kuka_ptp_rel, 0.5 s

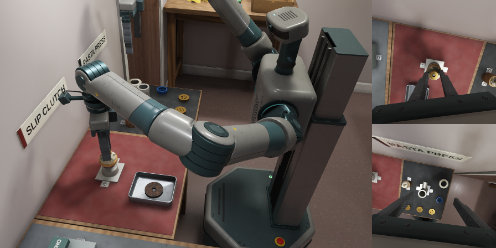R joints 140 5 -121 58 144 -100 44, 613 -38 252, 0 0 -100, 0 -100 0, 128. L joints 131 48 -116 86 115 -97 50, 610 383 96, 0 0 -100, 28 -96 0, 37. Torso joints 447. Base. Camera 330 1034 770, 5 -77 -64, -99 -10 4

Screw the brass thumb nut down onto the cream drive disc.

R: PTP_REL {A1 0.01, A2 -0.01, A3 0.00, A4 -0.05, A5 0.01, A6 -0.04, A7 -0.02}
L: PTP_REL {A1 2.91, A2 -1.29, A3 -5.35, A4 -0.21, A5 2.52, A6 2.61, A7 56.37}
